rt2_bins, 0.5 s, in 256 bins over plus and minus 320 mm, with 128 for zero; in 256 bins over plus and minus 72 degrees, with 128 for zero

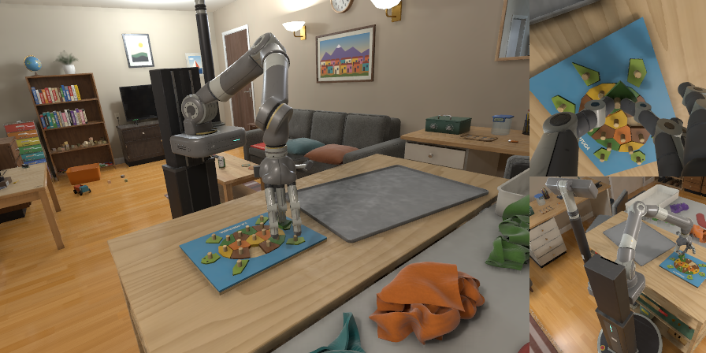R 631 -153 89, -1 0 -100, 78 -63 0, 7, tips 0 -17 175, 30 95 176, 0 13 178, -30 95 176. Base. Camera 1177 -728 476, -68 66 -32, 71 70 -8

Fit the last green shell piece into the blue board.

0 126 92 123 129 128 76 255 128 128 128 128 128 128 128 128 128 128 128 128 128 128 128
